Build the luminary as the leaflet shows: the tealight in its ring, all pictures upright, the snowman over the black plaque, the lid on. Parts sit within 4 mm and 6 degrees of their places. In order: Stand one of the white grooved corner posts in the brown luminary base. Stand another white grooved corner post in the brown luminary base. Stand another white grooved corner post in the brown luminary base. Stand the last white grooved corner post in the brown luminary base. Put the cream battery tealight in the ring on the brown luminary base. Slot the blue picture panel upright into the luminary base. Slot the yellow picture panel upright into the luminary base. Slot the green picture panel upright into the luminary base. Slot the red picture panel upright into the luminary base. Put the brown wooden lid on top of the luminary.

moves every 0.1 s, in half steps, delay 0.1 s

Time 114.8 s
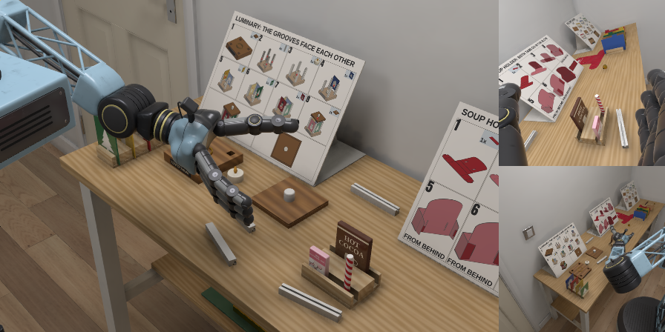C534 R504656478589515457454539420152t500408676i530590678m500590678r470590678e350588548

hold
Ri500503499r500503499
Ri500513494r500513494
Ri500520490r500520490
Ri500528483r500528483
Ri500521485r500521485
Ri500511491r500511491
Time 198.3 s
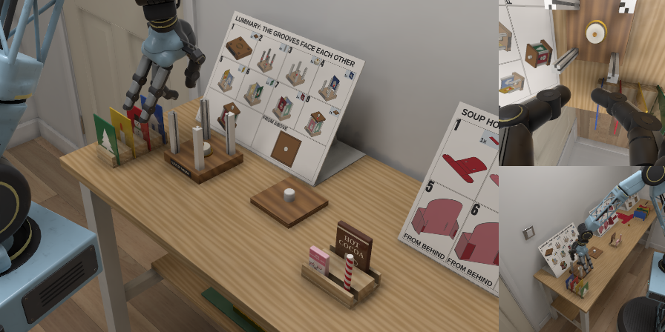C534 R455672585511595529427528437020t500476676i530625657m500520678r470625657e442526482

R413526576472496511500t500502499m500497499e525558591
R426522570456498516500t500505498i500498502m500492497r500498502e527574607
R444522551459498515500t500502500i500500499m500499500r500500499e517572601
R466528529473498510500t500503499i500499500m500496499r500499500
R487530511488498505500t500505499i500497503m500493498r500497502
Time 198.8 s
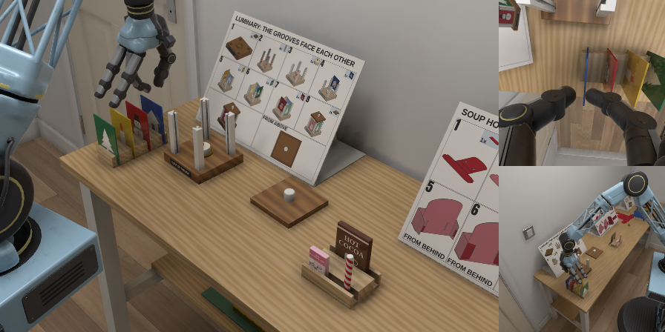C534 R438678599501600502427502432011t500480675i530621660m500515677r470621660e446541504

R497518501495500501500t500500501i500503497m500502501r500503497
Rt500499501r500503497
Rm500506502r500504497
hold
Ri500501499
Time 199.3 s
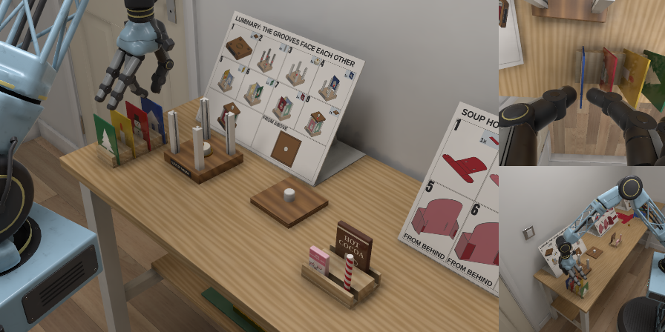C534 R438681599500600499427500432012t500481676i530624657m500517678r470619662e447543506

R500500500r500505496
R501508498r500505496
R505526499
R507540497
R505542499r500502498
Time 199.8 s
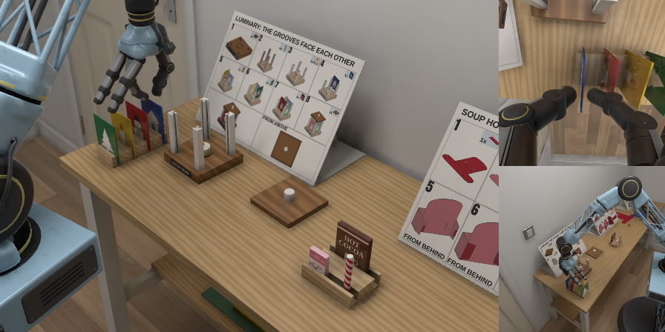C534 R439685599500600499427500432013t500481676i530624657m500517678r470623659e448545508

R501530498
hold
hold
hold
hold
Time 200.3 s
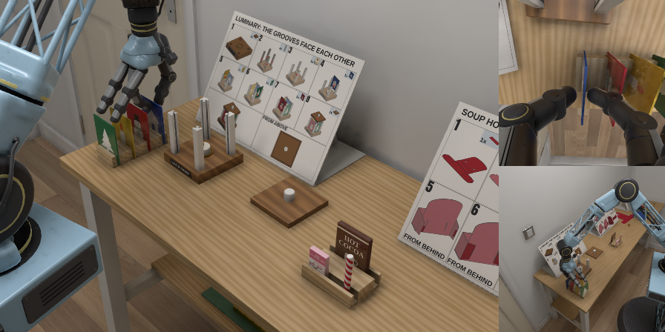C534 R439689599500600500427500432013t500481676i530624657m500517678r470623659e449547510

Rt500501500m500498500r500502498
Rt500505500m500495500
Rm500495500
Rt500505500m500495500
Rt500505500m500495500
Rt500505500m500495500
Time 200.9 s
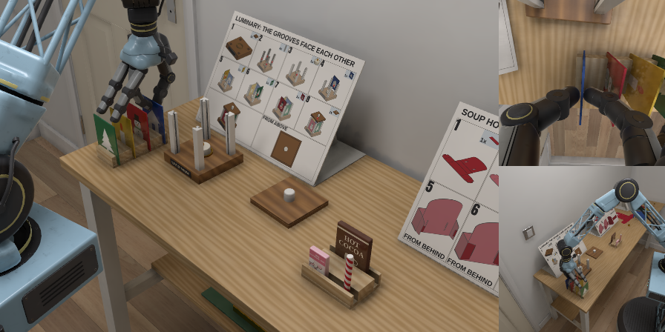C534 R439689599500600500427500432002t500486676i530624657m500512678r470622659e449547510

Rt500501500m500499499
Rt500501499i500497503m500495498r500501499
Ri500495505r500499501
Rt500503499i500493506m500494498r500498502
hold
Ri500498502r500498501
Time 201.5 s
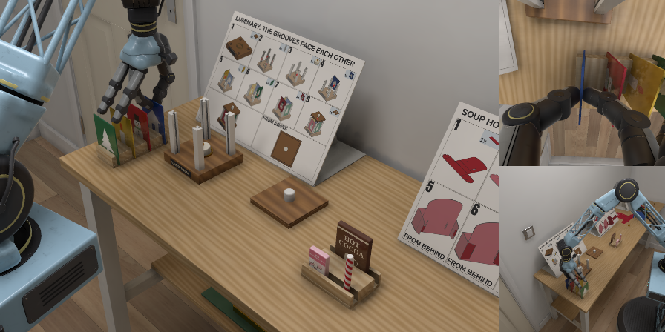C534 R439689599500600500427500432000t500487676i530619662m500510678r470620661e449547510

Ri500497502
Rr500498501
Ri500498501r500495503
Ri500498501
hold
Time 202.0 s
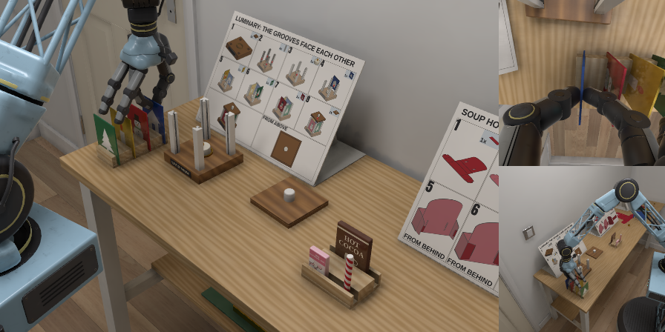C534 R439689599500600500427500432000t500487676i530615665m500510678r470615664e449547510

R500484500
R500466500
R500446500
R501440498
R501444498500502500500
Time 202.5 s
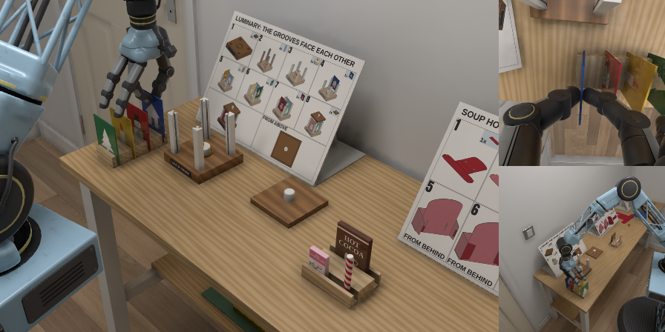C534 R439681599500600500427500431000t500487676i530613666m500510678r470613665e447543506

R500456500
R497476501500500500500
hold
hold
hold
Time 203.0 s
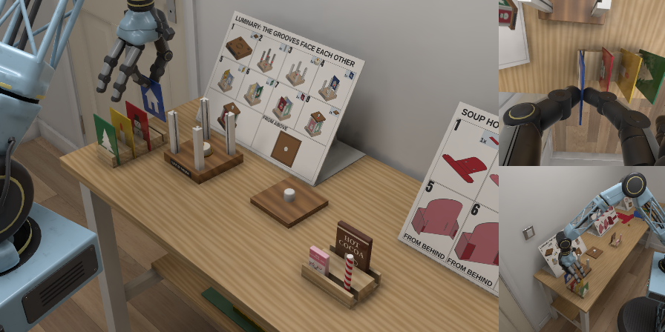C534 R439674599500600500427500432000t500487676i530613666m500510678r470613665e446540503

R501478498
R507458497
R533442484
R563444472499502502500
R590448463498502503500
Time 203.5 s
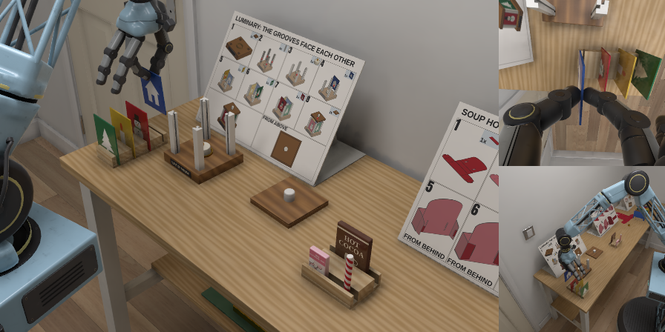C534 R442666597500600500427500432000t500487676i530613666m500510678r470613665e447536496

R600452457495502504500
R605454456495502504500
R604454457495502504500
R596458460
R583464466496500502500
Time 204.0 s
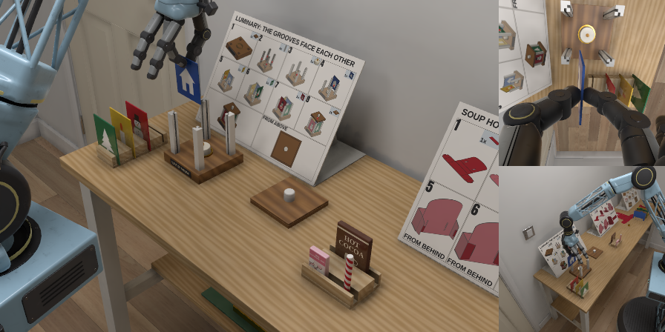C534 R467654587497600497426496433000t500487676i530613666m500510678r470613665e454533485

R562476474
R543490482497500501500
R521498492
hold
hold
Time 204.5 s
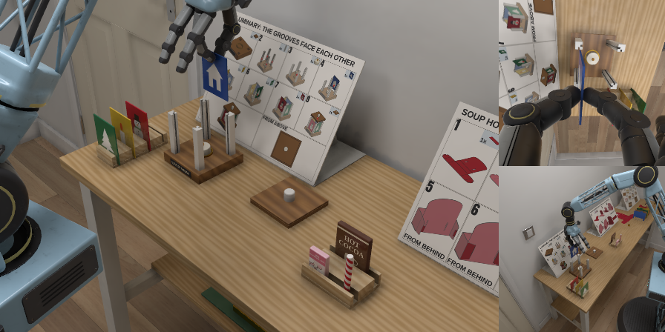C534 R479649582495600496426494433000t500487676i530613666m500510678r470613665e457533482

R498500499
hold
hold
R500512500500502500500
R500526500
